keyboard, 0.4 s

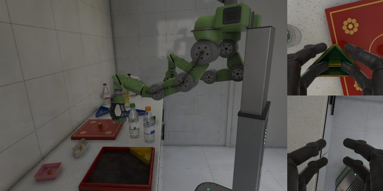R 209 322 1493, -2 91 42, 100 0 3, 27, tips 18 -22 146, 18 22 146, -18 22 146, -18 -22 146. L -195 436 1108, -8 97 -24, -94 1 34, 27, tips 18 22 146, 18 -22 147, -18 -18 146, -18 17 146. Base. Camera 538, -1 26 97, 100 6 0

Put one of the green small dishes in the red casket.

L> a28 s86 q5
